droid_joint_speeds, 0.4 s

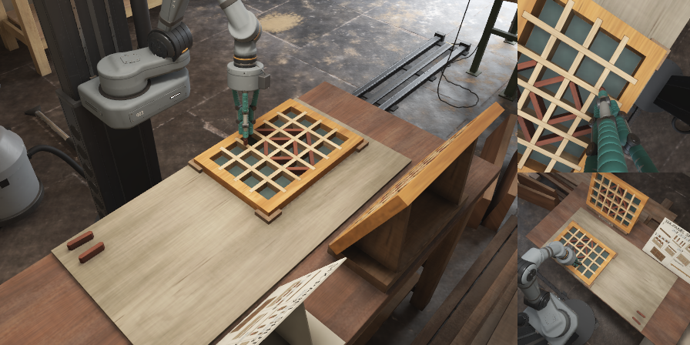R joints -73 58 12 132 -34 37 42, 403 167 90, 17 -18 -97, -29 -95 12, 15. Torso joints 653. Base. Camera 1186 -592 963, -50 52 -69, 72 70 1

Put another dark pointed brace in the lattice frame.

[-0.09, -0.07, 0.13, -0.06, -0.04, -0.03, 0.18, 0.93, 0.000, 0.000, 0.000, 0.000]
